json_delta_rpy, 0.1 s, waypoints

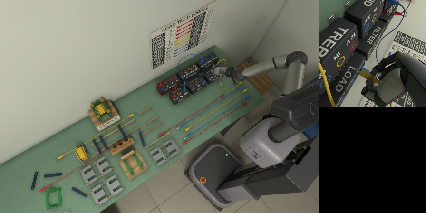R 538 -291 101, 70 -49 -52, 56 83 -1, 1, tips 14 29 89, 15 47 91, 5 37 53, -8 36 48. Base. Camera 193 534 1329, 28 -28 -92, -68 -73 1

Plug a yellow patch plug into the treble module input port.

{"arm": {"position": {"x": -1.0, "y": 0.3, "z": -16.8}, "rotation": {"roll": -1.9, "pitch": -5.0, "yaw": -1.4}, "grip": 0.00, "thumb": {"thumb_x": 1.2, "thumb_y": 8.2, "thumb_z": -3.8}, "index": {"index_x": 1.5, "index_y": -6.7, "index_z": -4.1}, "middle": {"middle_x": 0.0, "middle_y": 0.0, "middle_z": -0.1}, "ring": {"ring_x": 0.0, "ring_y": -0.4, "ring_z": 0.3}}, "base": {"forward": 0.1, "left": -0.3, "turn_left": 0.0}}
